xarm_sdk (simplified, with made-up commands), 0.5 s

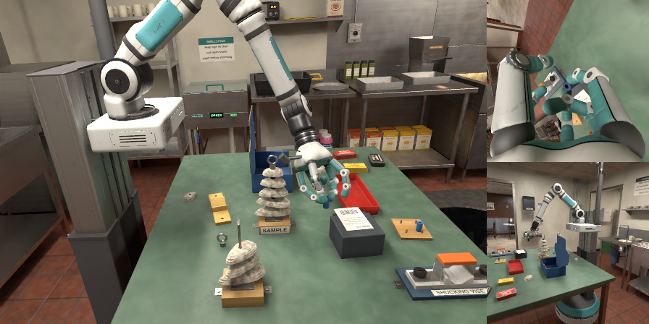R 593 -202 196, 24 -60 -77, 33 79 -52, 39, tips 0 -49 146, 12 -6 143, -12 -17 93, -9 9 143, -47 -15 147. Base. Camera 420 -933 633, -4 91 -41, 100 2 -5
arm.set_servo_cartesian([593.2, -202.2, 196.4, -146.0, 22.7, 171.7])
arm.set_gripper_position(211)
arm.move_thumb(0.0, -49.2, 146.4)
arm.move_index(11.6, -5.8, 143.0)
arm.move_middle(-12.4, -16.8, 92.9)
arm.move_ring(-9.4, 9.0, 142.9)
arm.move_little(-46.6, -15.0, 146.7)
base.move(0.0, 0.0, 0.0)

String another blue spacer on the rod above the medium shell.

arm.set_servo_cartesian([474.5, -257.8, 235.7, -145.9, 22.3, 155.7])
arm.set_gripper_position(133)
arm.move_thumb(0.0, -49.4, 147.3)
arm.move_index(1.6, 0.9, 136.3)
arm.move_middle(-12.3, -16.1, 93.0)
arm.move_ring(0.1, 1.4, 135.6)
arm.move_little(-47.0, -15.5, 147.1)
